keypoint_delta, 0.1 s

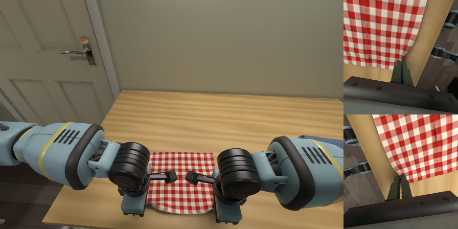R 129 491 167, 0 100 4, 9 -4 100, 6. L -85 492 183, 0 100 3, -8 3 -100, 2. Base. Head 5 40. Camera 1292, 0 65 76, 100 0 0

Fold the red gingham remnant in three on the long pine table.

R500493504501499501499501489 L501493506499499495498501486 B500500500 E500500
